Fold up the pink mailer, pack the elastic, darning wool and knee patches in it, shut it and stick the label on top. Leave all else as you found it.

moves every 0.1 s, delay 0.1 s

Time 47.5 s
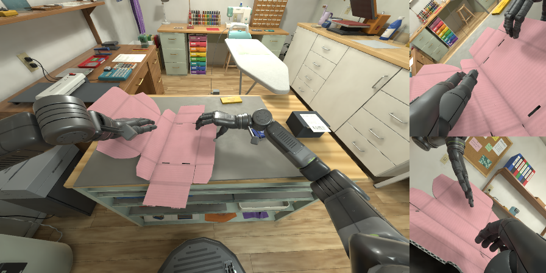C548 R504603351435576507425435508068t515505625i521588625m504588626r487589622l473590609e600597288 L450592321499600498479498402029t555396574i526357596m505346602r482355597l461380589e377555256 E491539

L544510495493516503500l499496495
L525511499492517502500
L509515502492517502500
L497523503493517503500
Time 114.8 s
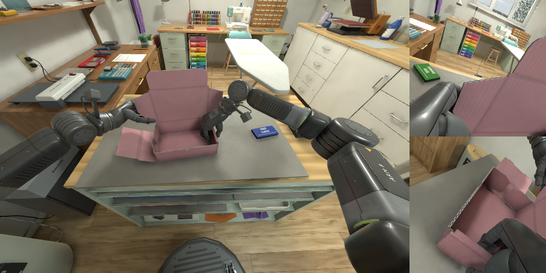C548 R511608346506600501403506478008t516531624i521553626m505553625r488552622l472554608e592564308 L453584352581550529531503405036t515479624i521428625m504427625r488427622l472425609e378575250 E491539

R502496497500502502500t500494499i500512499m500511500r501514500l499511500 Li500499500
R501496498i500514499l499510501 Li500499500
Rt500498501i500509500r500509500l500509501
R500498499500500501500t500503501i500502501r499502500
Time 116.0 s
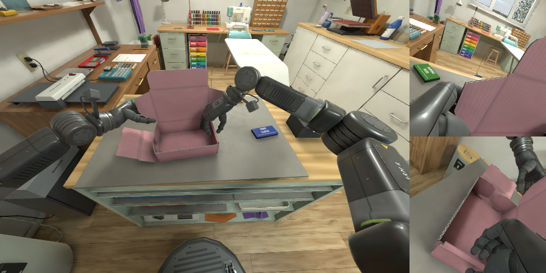C548 R512596346505600501401505484020t516529625i521564626m504564625r487565622l472567609e595559307 L453584352581550529531503405037t515479624i521427625m504427625r488427622l472425609e378575250 E491539

R501483499500520501500t499490500i500511500m500511501r500511500l500511500
R501491500500521501500t500485500i500516500m500516501r500515500l500515500
R500495499500521501500t500486500i500514500m500514500r500513500l501511500
R500497499501521500500r500509500l501507500
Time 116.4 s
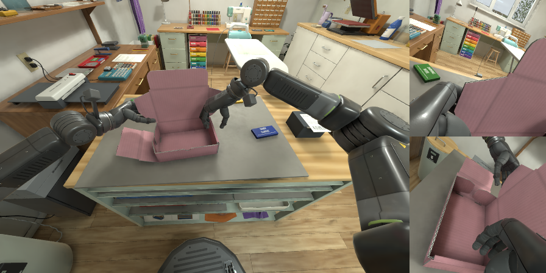C548 R513588346505600500401505514044t515518625i521577626m504577626r487577622l472579610e599554305 L453584352581550529531503405037t515479624i521427625m504427625r488427622l472425609e378575250 E491539

R500497499501521500500l500504500
R500497500501521501500
R501498500501521501500e505492497
R500498499500521501500
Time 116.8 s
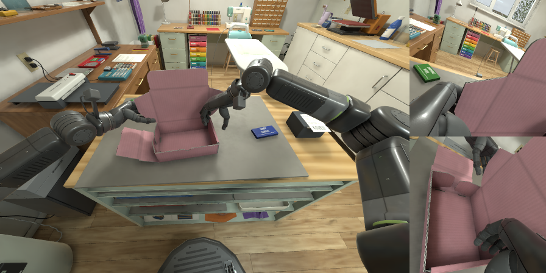C548 R513587346504600500408504538056t515511625i521582626m504582626r487583622l473585610e602553304 L453584352581550529531503405037t515479624i521427625m504427625r488427622l472425609e378575250 E491539

R501498499500521501500
R500498499501521501500
R500499499501521501500
R500499499501521501500
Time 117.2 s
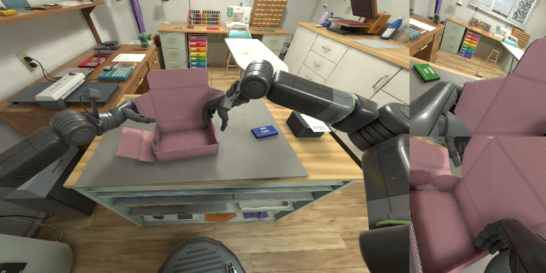C548 R513587346503600500425502566056t515511625i521582626m504583626r487584622l472585610e603550303 L453583352581550529531503405037t515479624i521427625m504427625r488427622l472425609e378575250 E491539

R500499499500521501500
R500500499500521500500
R500500499500521500500
R500501499501520500500
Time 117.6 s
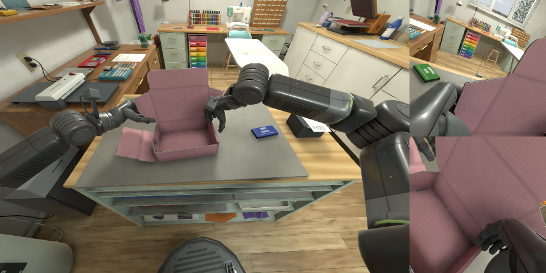C548 R513587346502600499446502584056t515511625i521582626m504583626r487584622l472585610e601549304 L453583352581550529531503405037t515479624i521427625m504427625r488427622l472425609e378575250 E491539

R500501499501521501500e491495505
R500503499501521501500
R501507499501521501500
R501511499500516500500
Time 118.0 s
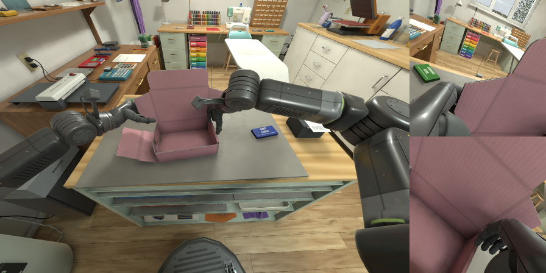C548 R512589346500600500473500596056t515511625i521582626m504583626r487584622l472585610e598548306 L453584352581550529531504405037t515479624i521427625m504427625r488427622l472425609e378575250 E491539

R500514499500508500500
R500515500
R501516499
R501516499
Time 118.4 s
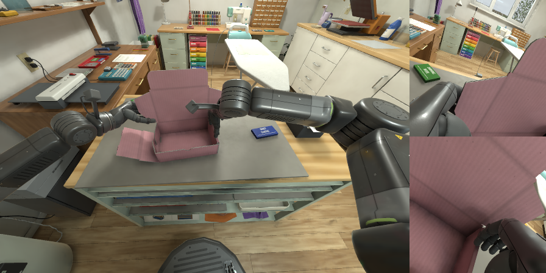C548 R512593347500600501483499599057t514510624i521582626m504583626r487584622l472585610e595550308 L453584352581550529531503405037t515479624i521427625m504427625r488427622l472425609e378575250 E491539

R502516499
hold
hold
Rt502501501
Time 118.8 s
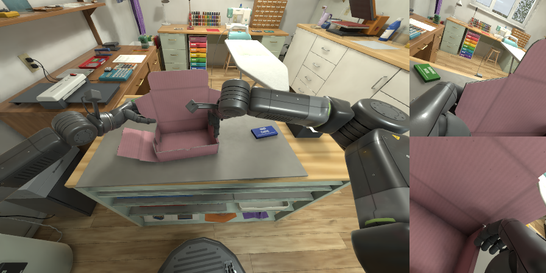C547 R512593347500600499483501599057t514510624i521582626m504582626r487584622l472585610e595551309 L453584352581550529531503405037t515479624i521427625m504427625r488427622l472425609e378575251 E491539

Rt503501501
hold
Rt503502500m501501499
R503512498t504502500 L492498500
R503507498 L471496498
